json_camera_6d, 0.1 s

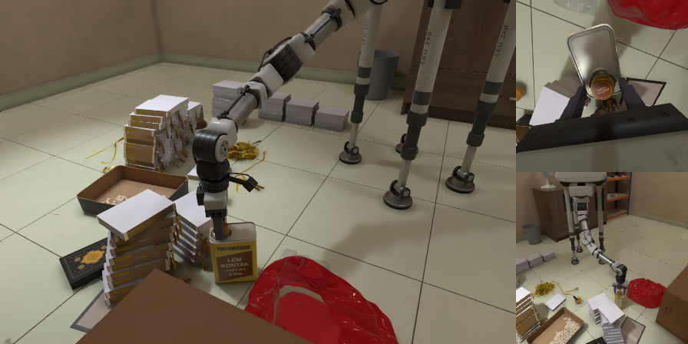R -95 135 836, 3 85 52, 5 52 -85, 59. Camera 720, -2 -86 -51
{"arm": {"position": [-0.095, 0.135, 0.836], "rotation": [0.998, -0.055, 0.031, 0.055, 0.516, -0.855], "gripper": 0.059}}

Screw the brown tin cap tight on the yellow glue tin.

{"arm": {"position": [-0.095, 0.135, 0.836], "rotation": [0.998, -0.054, 0.030, 0.053, 0.516, -0.855], "gripper": 0.024}}
